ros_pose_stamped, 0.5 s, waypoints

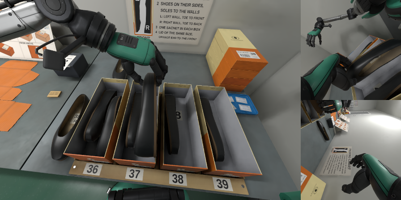R 523 -396 372, 80 -4 -59, 24 93 26, 72, tips 15 3 124, 22 90 126, 4 90 125, -12 91 121, -28 93 108. L 407 -28 184, 9 -30 -95, 23 93 -27, 29, tips 15 -23 124, 22 -68 125, 5 -67 125, -13 -65 122, -27 -64 110. Base. Head -5 41. Camera 176 -7 407, 60 -6 -80, -8 -100 2
right_pose: {position: {x: 0.5226, y: -0.3964, z: 0.3716}, orientation: {x: 0.169, y: 0.876, z: 0.063, w: 0.447}}
right_gripper: {position: 0.0720}
right_thumb: {thumb_x: 0.0149, thumb_y: 0.0030, thumb_z: 0.1244}
right_index: {index_x: 0.0215, index_y: 0.0901, index_z: 0.1255}
right_middle: {middle_x: 0.0044, middle_y: 0.0898, middle_z: 0.1255}
right_ring: {ring_x: -0.0125, ring_y: 0.0913, ring_z: 0.1212}
right_little: {little_x: -0.0279, little_y: 0.0925, little_z: 0.1081}
left_pose: {position: {x: 0.4071, y: -0.0276, z: 0.1842}, orientation: {x: 0.107, y: 0.982, z: -0.146, w: 0.061}}
left_gripper: {position: 0.0294}
left_thumb: {thumb_x: 0.0147, thumb_y: -0.0229, thumb_z: 0.1243}
left_index: {index_x: 0.0218, index_y: -0.0678, index_z: 0.1255}
left_middle: {middle_x: 0.0047, middle_y: -0.0667, middle_z: 0.1249}
left_ring: {ring_x: -0.0127, ring_y: -0.0654, ring_z: 0.1216}
left_little: {little_x: -0.0273, little_y: -0.0640, little_z: 0.1095}
base: {forward: 0.0000, left: 0.0000, turn_left: 0.000}
head: {pan: -0.080, tilt: 0.711}

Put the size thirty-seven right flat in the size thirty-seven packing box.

right_pose: {position: {x: 0.5225, y: -0.3963, z: 0.3715}, orientation: {x: 0.169, y: 0.876, z: 0.063, w: 0.447}}
right_thumb: {thumb_x: 0.0148, thumb_y: 0.0033, thumb_z: 0.1244}
right_index: {index_x: 0.0215, index_y: 0.0896, index_z: 0.1255}
right_middle: {middle_x: 0.0044, middle_y: 0.0900, middle_z: 0.1255}
right_ring: {ring_x: -0.0124, ring_y: 0.0906, ring_z: 0.1217}
right_little: {little_x: -0.0279, little_y: 0.0927, little_z: 0.1083}
left_pose: {position: {x: 0.4088, y: -0.0324, z: 0.1470}, orientation: {x: 0.131, y: 0.976, z: -0.152, w: 0.081}}
left_gripper: {position: 0.0145}
left_thumb: {thumb_x: 0.0154, thumb_y: -0.0580, thumb_z: 0.1113}
left_index: {index_x: 0.0207, index_y: -0.0484, index_z: 0.1192}
left_middle: {middle_x: 0.0049, middle_y: -0.0582, middle_z: 0.1218}
left_ring: {ring_x: -0.0123, ring_y: -0.0598, ring_z: 0.1202}
left_little: {little_x: -0.0273, little_y: -0.0639, little_z: 0.1095}
